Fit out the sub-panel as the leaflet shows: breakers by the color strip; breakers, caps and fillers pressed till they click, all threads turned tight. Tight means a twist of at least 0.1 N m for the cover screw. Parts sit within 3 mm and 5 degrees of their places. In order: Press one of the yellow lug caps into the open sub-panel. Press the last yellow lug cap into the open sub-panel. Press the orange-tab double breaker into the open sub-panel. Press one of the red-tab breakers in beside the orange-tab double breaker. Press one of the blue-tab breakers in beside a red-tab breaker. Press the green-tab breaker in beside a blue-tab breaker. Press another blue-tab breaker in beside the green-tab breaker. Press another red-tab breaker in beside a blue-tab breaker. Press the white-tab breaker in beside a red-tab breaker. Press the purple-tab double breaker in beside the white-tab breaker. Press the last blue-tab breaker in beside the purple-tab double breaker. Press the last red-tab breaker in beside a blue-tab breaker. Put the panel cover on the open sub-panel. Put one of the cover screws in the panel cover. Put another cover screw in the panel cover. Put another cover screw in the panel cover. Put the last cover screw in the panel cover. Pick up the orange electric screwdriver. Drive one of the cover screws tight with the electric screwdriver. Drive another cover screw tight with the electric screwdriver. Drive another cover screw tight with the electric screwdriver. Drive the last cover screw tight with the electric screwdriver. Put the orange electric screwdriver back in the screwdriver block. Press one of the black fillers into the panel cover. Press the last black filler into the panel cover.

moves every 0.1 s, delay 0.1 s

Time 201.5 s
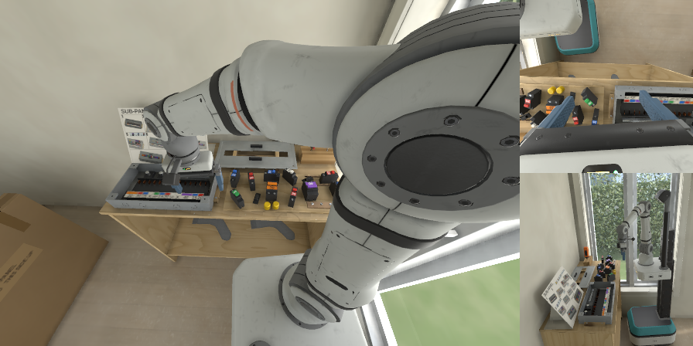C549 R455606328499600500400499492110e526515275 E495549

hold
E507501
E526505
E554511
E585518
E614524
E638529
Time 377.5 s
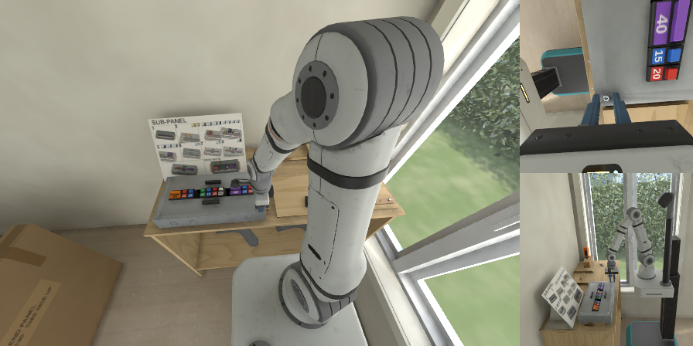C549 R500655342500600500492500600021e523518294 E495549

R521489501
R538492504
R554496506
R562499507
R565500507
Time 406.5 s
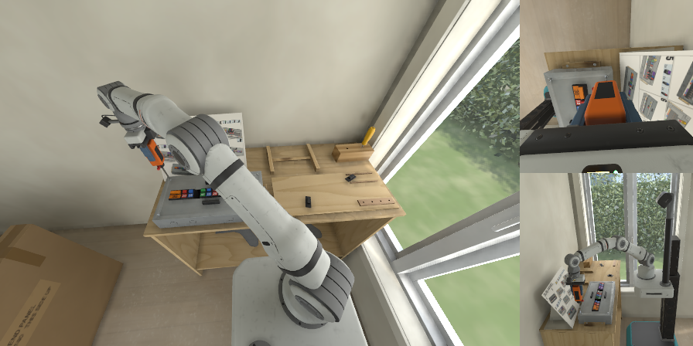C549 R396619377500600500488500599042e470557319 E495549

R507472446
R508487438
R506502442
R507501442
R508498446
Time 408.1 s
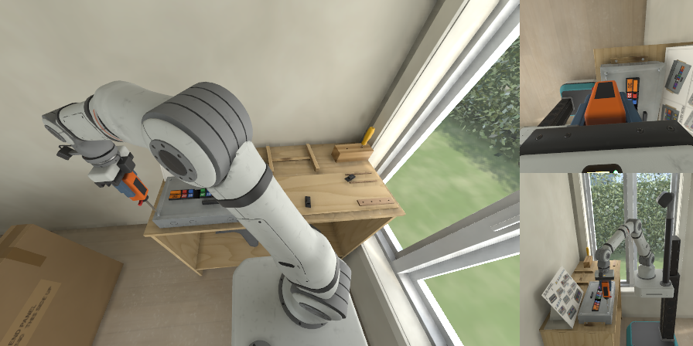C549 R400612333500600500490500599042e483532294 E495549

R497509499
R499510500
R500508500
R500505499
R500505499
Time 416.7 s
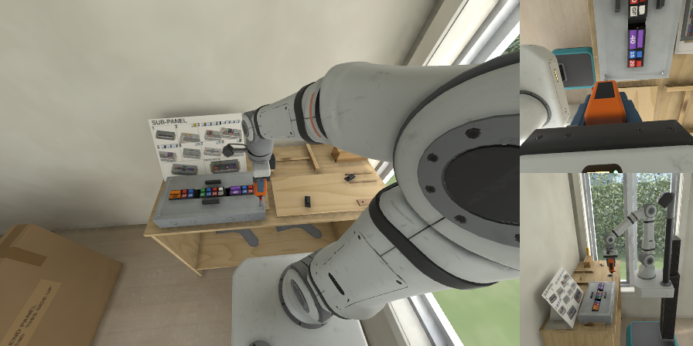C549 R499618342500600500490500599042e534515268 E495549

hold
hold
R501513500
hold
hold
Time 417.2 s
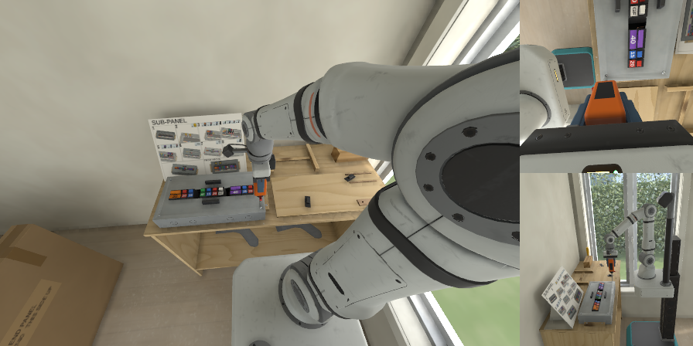C549 R499618342500600500489500599042e534515269 E495549

hold
hold
R500512500
hold
R500511500
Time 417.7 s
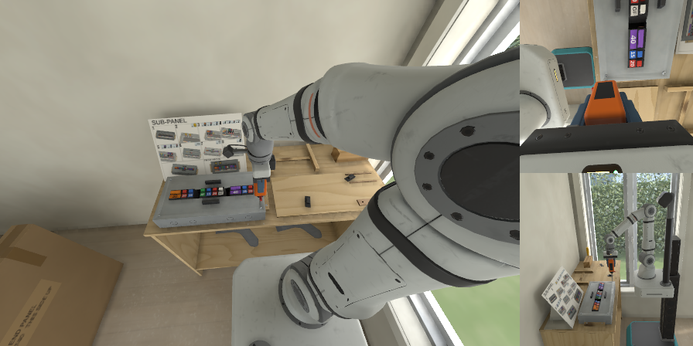C549 R499619342500600500489500599042e534515269 E495549

hold
hold
hold
hold
hold
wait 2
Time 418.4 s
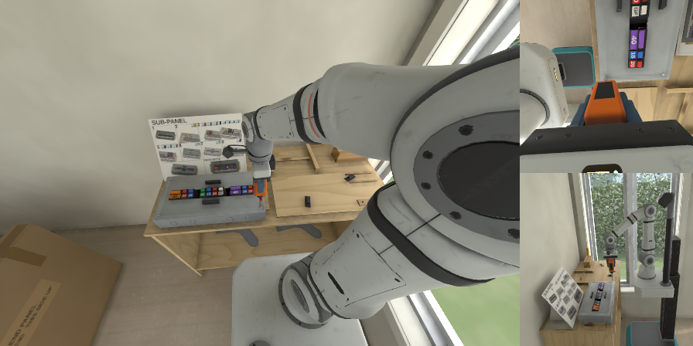C549 R499619342500600500488500599042e534515269 E495549

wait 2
R500503500
R501496500
R503490502
R507486505
R519484514
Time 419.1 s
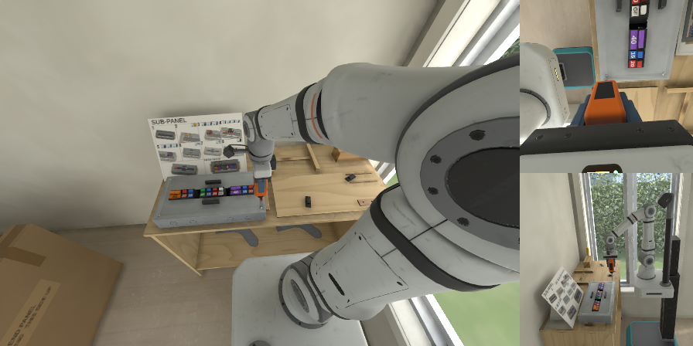C549 R500618342499600499488501599042e535515267 E495549

R533484526
R543494533
R548499538
R552499540
R554499540
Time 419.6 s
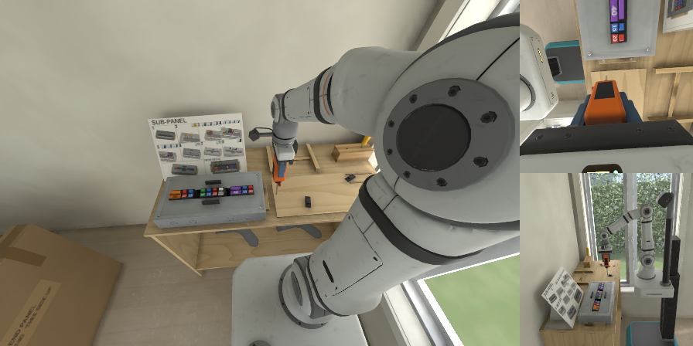C549 R520615357500600500490500599042e533515272 E495549

R553499540
R553499541
R553499541
R553499540500500500500
R553499540
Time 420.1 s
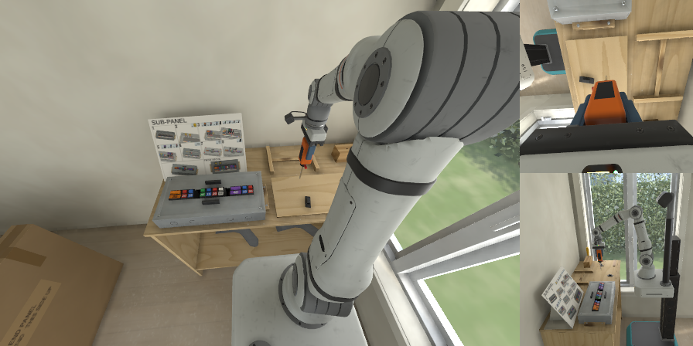C549 R548615378500600500490500599042e536517291 E495549

R554499541
R554499541
R553499541
R553499541
R554499541
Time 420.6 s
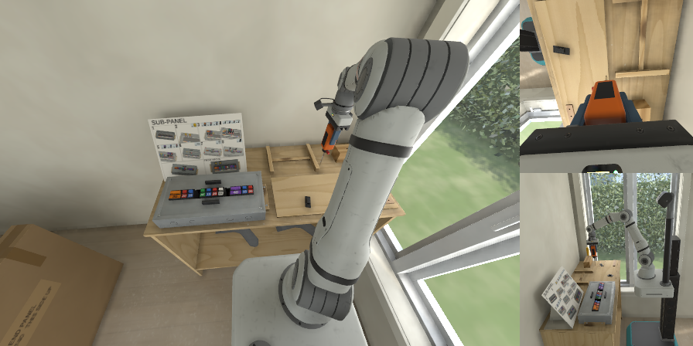C549 R576615399500600500490500599042e547525312 E495549

R554499540
R553499540
R553499541
R552499540
R546499535
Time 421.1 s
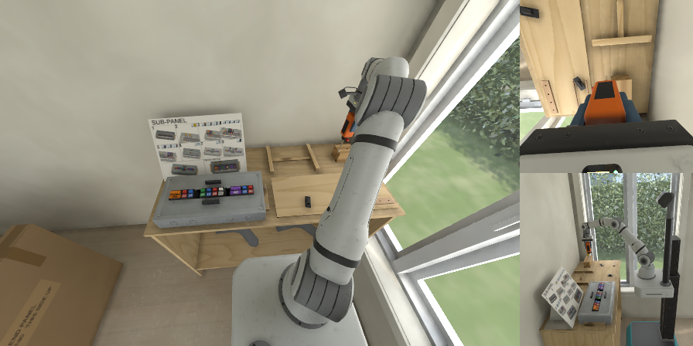C549 R604615420500600499490501599042e563544334 E495549

R538499529
R526499518503500499500
R515500509504500498500
R506497502
hold
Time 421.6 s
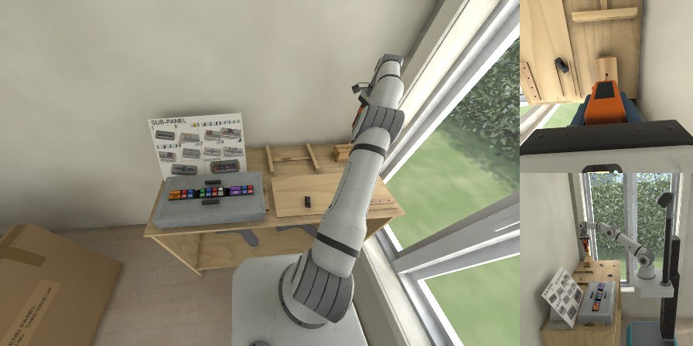C549 R619615430501600503490497599042e574565347 E495549

hold
hold
hold
R500498499
hold
R500498499
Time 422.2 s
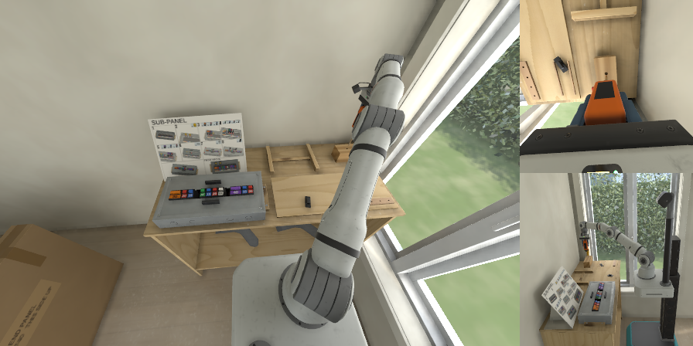C549 R619615430502600503490497599042e574565346 E495549

hold
R500498499
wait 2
R499503500
R499507501499500501500
R499511502498500501500
R500513502498500501500
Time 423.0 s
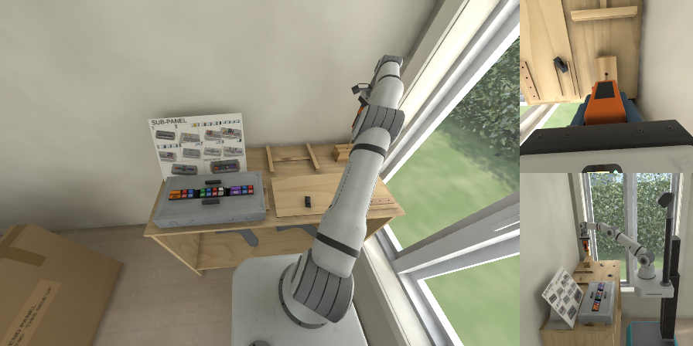C549 R619616431501600503490498599042e575566347 E495549

R500514501
R500515500499500500500
R500519500
R500524500
R500523499
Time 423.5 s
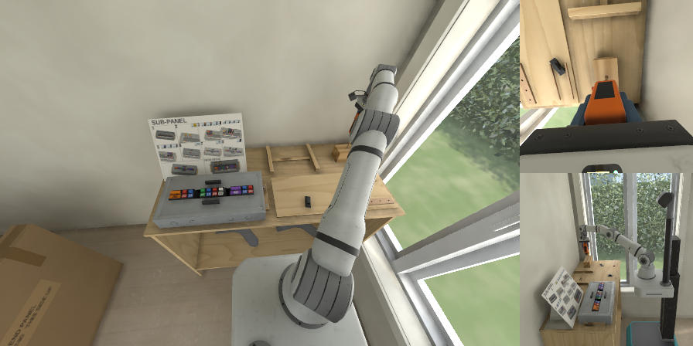C549 R619625431500600500490500599042e575569349 E495549

R500519499
R500513499
R500509499
hold
R500500499
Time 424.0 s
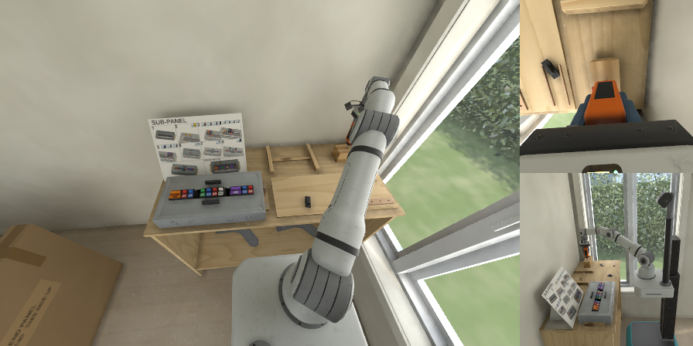C549 R619635431500600500490500599042e575570349 E495549

hold
hold
R500499499500500500510
R500499499500500500504
hold
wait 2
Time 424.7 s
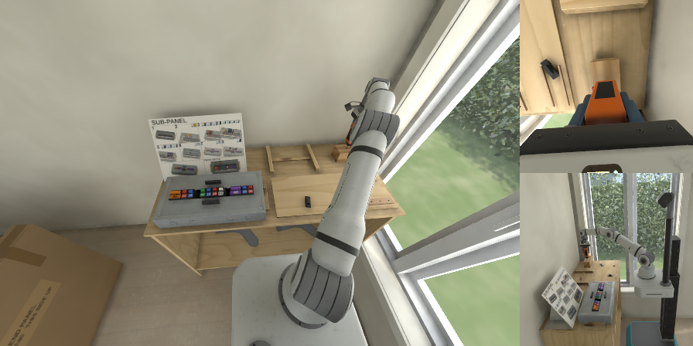C549 R619635431500600500490500599046e575570349 E495549

hold
R499500500500500500519
hold
R500500500
hold
hold
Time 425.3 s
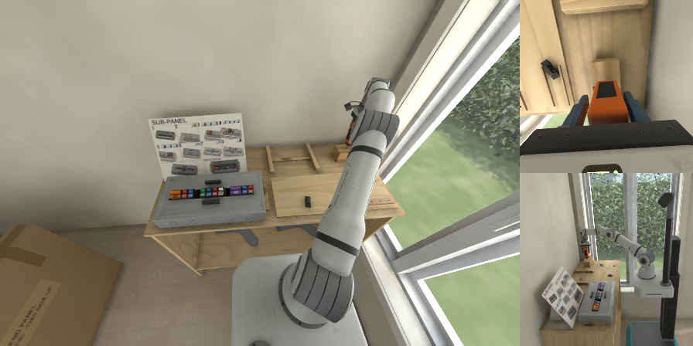C549 R619635432500600500490500599064e575570349 E495549

hold
R500498499
R500494500
R500486500
R500478500
R500472500
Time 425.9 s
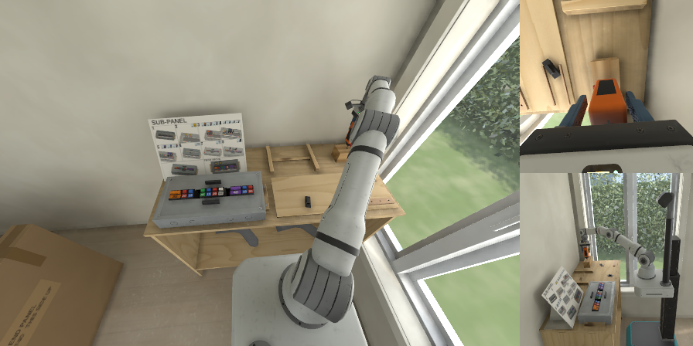C549 R619633431500600500490500599065e575569349 E495549

R500468500501500500500
R497464497501500500477
R493461491500501500500
R486468483499501500500
R480483476499502500500
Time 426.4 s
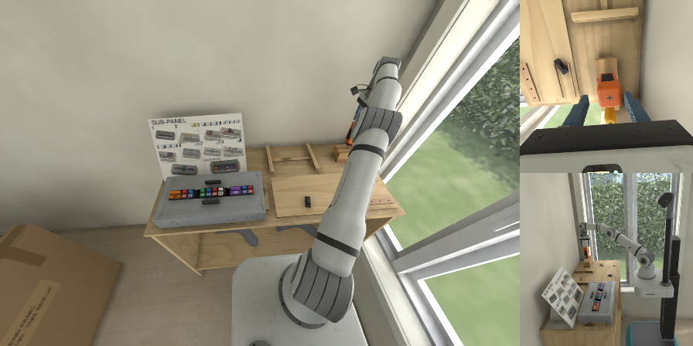C549 R618615430500600501490499600055e574566347 E495549

R475494470499503501500
R471498465499503501500
R466500459500504500500
R460502453500505500500
R458504449500505500500
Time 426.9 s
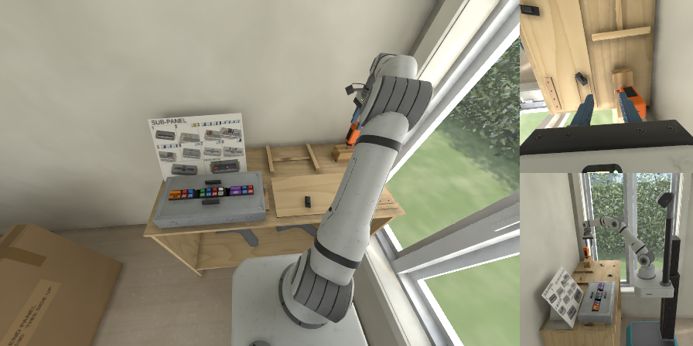C549 R604611414500600500495500600042e563541330 E495549

R459507450499505500500
R459510451499504500500
R459513452499504501500
R459516452499505501500
R461520453499505500500
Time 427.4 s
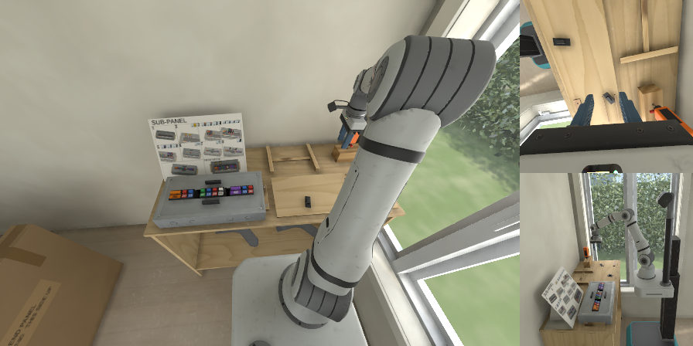C549 R582615389500600501504499600042e549523307 E495549

R462525455500504500500
R464531457500504501500
R468538461499504501500
R472544467499503500500
R477550473500503500500
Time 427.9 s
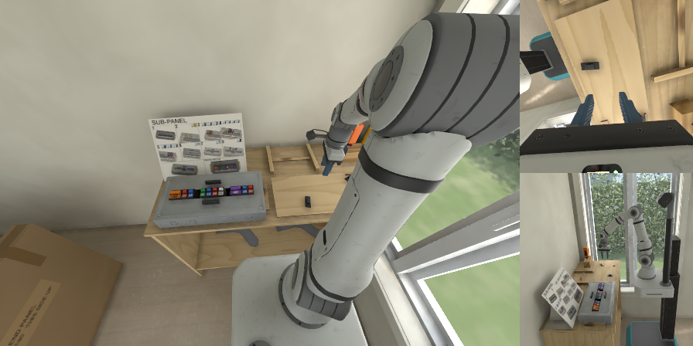C549 R562630366500600500512500599042e541518292 E495549

R483552479
R490548487
R494540494
R497527498500501500500
R499515499
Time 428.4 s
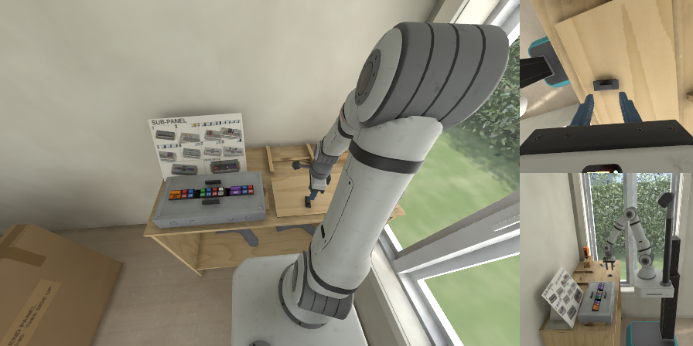C549 R554655356500600500515500599042e542521303 E495549

R500506499
hold
hold
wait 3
R501500501
hold
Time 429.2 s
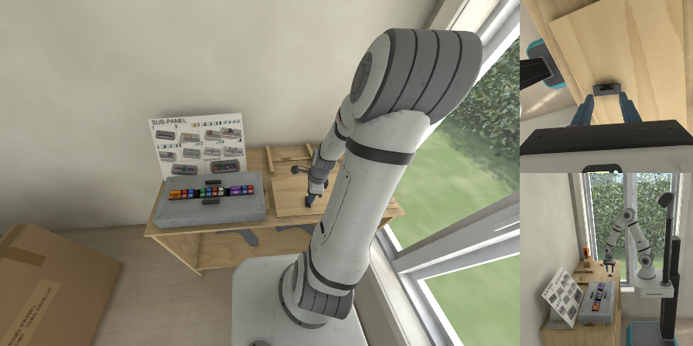C549 R554659356500600500516500599042e542522307 E495549

R500500501
hold
hold
R501504500500499500495
R501509500
R501515500
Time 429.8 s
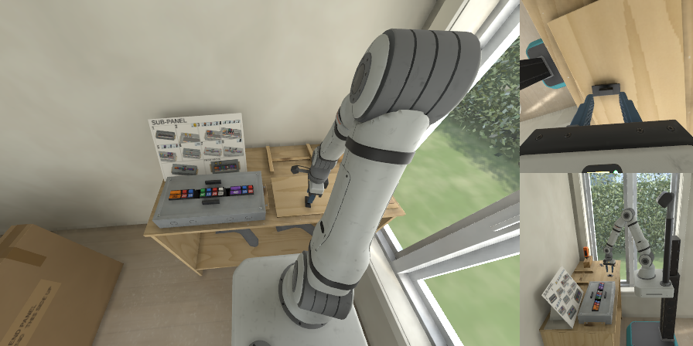C549 R554660357500600500515500599042e543522307 E495549

R501518501
R501516500
R500512500
hold
R500502499
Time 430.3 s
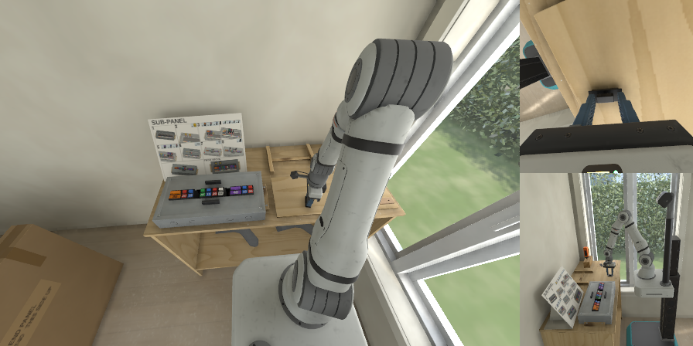C549 R555668357500600500515500599037e544526315 E495549

hold
R500500500500500501478
hold
R500500500500500500500
hold
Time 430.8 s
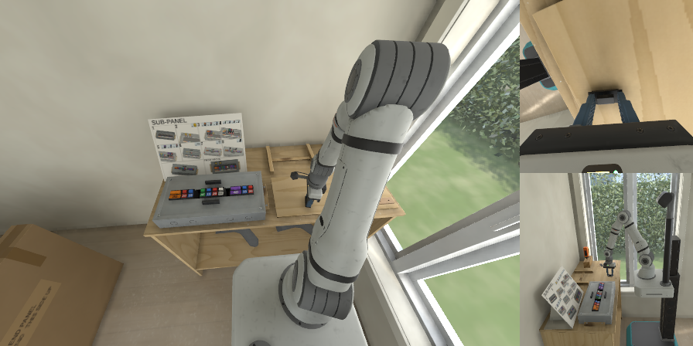C549 R555669357500600500515500599033e545526315 E495549

hold
hold
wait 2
R500494500
R498486500
R493474500
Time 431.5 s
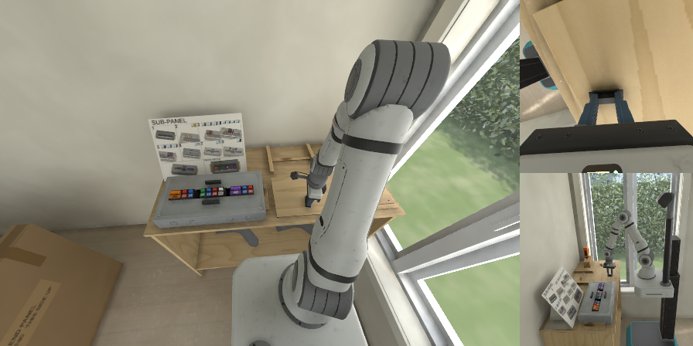C549 R554668356500600500515500599027e544526314 E495549

R485464500500499500500
R470461500500498500500
R455464500500497500500
R445472501499497500500
R440481501499497501500
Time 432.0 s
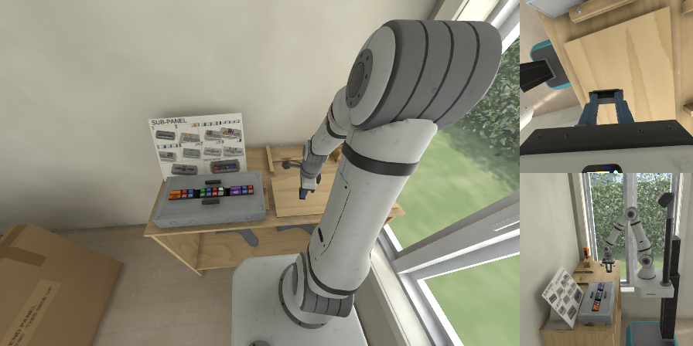C549 R542651357501600501512499599027e536519298 E495549

R437489502500496501500
R435494501500496501500
R435497501500496501500
R435500502500497501500
R435501502500497501500
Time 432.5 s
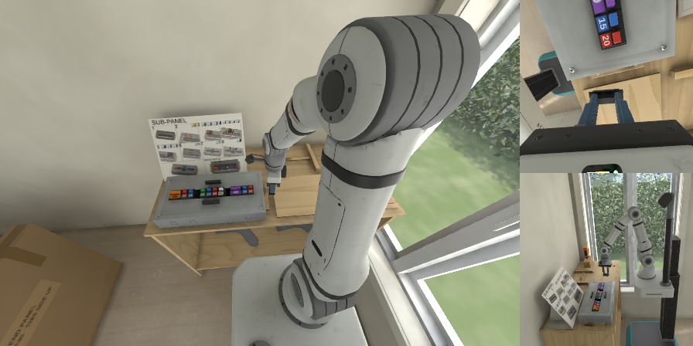C549 R509644357501600500506500600027e527518295 E495549

R434501501500496501500
R434501501500496501500
R435501501500496501500
R434500502500497501500
R434500502500497501500
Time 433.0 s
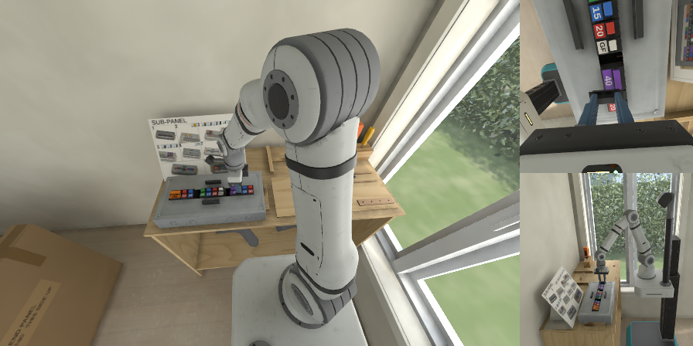C549 R475644358501600500499500600027e513522301 E495549

R434501502500496500500
R436502502500496500500
R443502501500497501500
R453503501500497501500
R469507501
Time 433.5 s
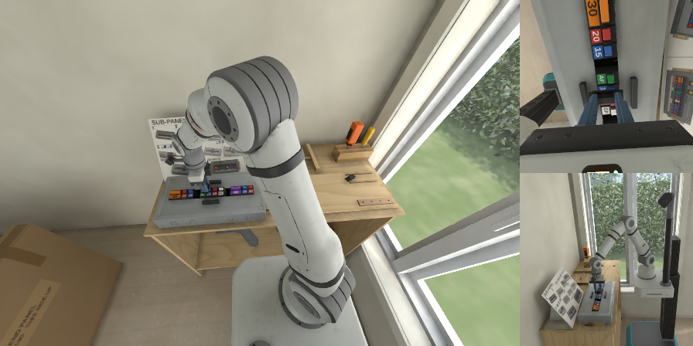C549 R442645358501600500493500600027e496530306 E495549

R484510501
R494507501
hold
hold
hold
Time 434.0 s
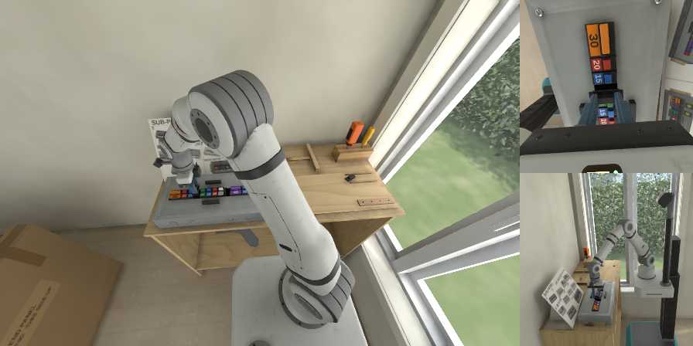C549 R433648359500600500492500600027e490534308 E495549

R500504500
R500508499
R499511499
R499511500
R500511500
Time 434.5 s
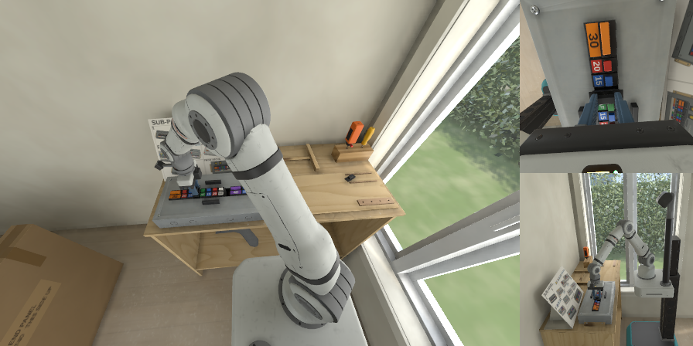C549 R432651359500600500492500600027e488535309 E495549

R500511500
R500510500
R500509500
R501508500
R501510500
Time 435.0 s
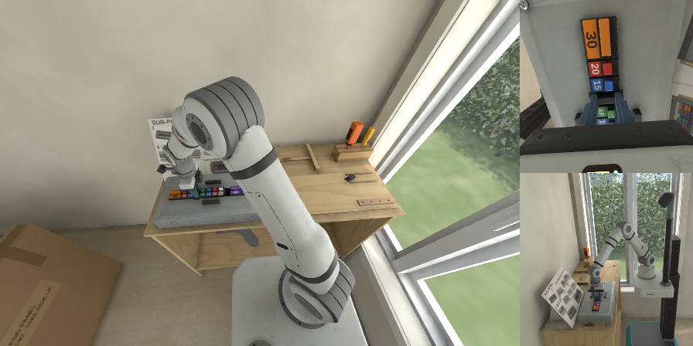C549 R432655359500600501492499600027e486537311 E495549

hold
hold
R501504500500500499510
R501500500500500499512
R500499500
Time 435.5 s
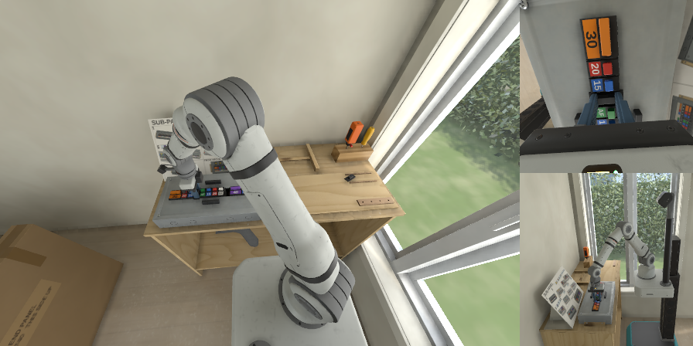C549 R432656359500600500491500600037e487537311 E495549

R500499500500500500500
hold
R500498500
R500493500
R501486500
R507475501500501500500
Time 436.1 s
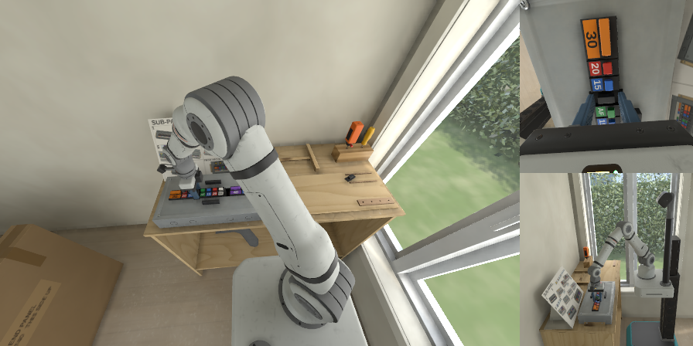C549 R432654359500600500491500600039e488536310 E495549

R515467503500503500503
R534473506500506500500
R552484509500509500500
R562493511500510500500
R564498511500511499500
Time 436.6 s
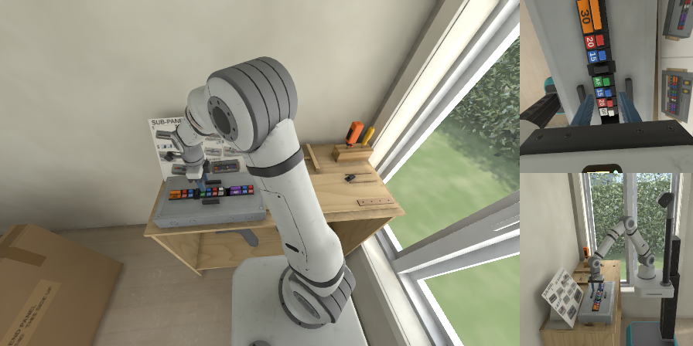C549 R449642362499600500502500600042e502527305 E495549

R564500511500511499500
R564500511500511500500
R564500512500511500500
R564500511500511499500
R563500512500511499500
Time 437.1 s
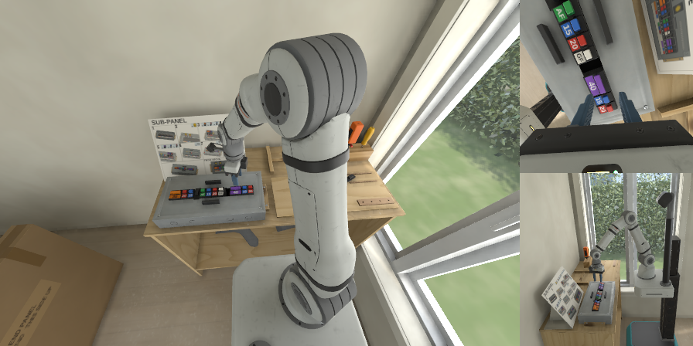C549 R480642367499600500520500598042e515523304 E495549

R564501512500511499500
R564500512500511499500
R564500512500511499500
R564500512500511499500
R564501512500511499500
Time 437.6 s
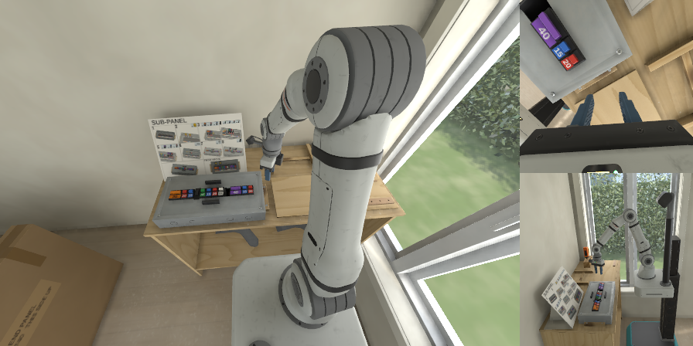C549 R514642373499600500539500592042e527521304 E495549

R564500512500511499500
R564500512500511499500
R564500513500511499500
R564500513500511499500
R564500513500511499500
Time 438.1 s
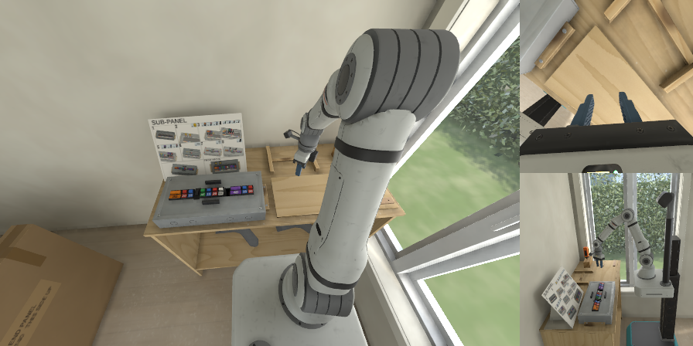C549 R547642379499600500557500582042e539522308 E495549

R564500513500511499500
R565501514500511499500
R565501514500511500500
R565502513500511500500
R564505512500511499500
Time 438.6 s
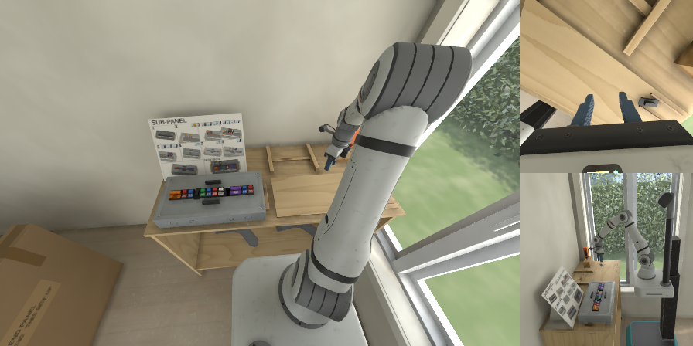C549 R581642385499600500572501569042e553528315 E495549

R562514512500510499500
R557523512500509499500
R544531510500507499500
R528534506501505499500
R513529503
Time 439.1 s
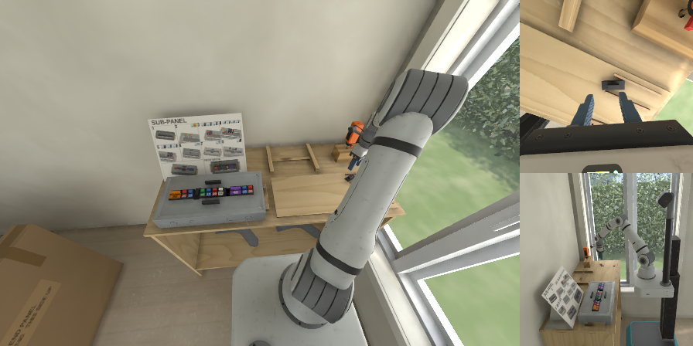C549 R611650390499600499583501556042e569540325 E495549

R505520502
R501509501500500499500
hold
hold
R500500500
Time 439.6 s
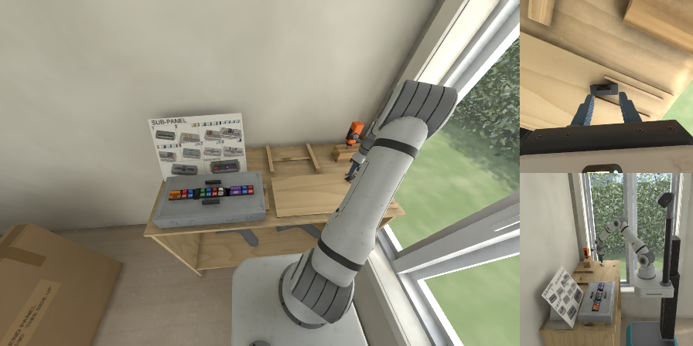C549 R615659391500600500584500554042e573544329 E495549

R500501500500500500495
R499504499500501500500
R498509498500502500500
R498515498500502500500
R499518498
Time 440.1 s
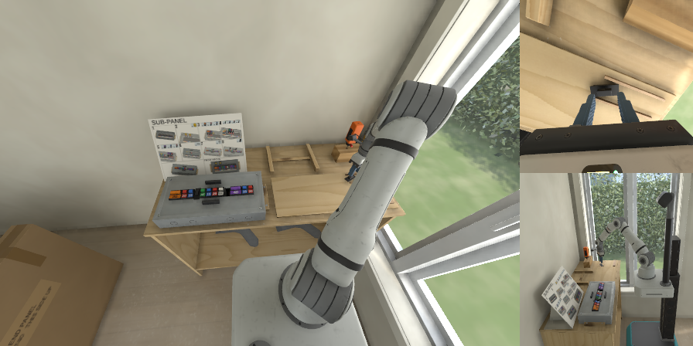C549 R615662391500600500585500552037e574546330 E495549

R499516499
R500512500
R500506500
hold
hold
